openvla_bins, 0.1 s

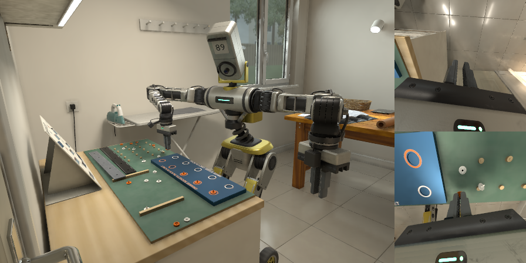R -156 81 1277, 4 97 24, -70 -15 70, 5. L 313 153 621, 4 97 25, 42 21 -88, 14. Base. Camera 1245, -4 -97 -25

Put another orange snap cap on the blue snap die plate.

126 128 113 128 128 128 0 128 128 128 128 128 128 32 128 128 128
